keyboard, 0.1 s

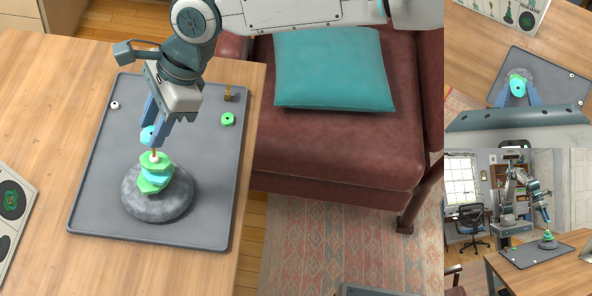R -79 683 565, -33 93 -13, -39 -1 92, 33. Camera 1747, 3 79 61, 100 -4 0

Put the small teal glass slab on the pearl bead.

> a1 f12 q1 x33
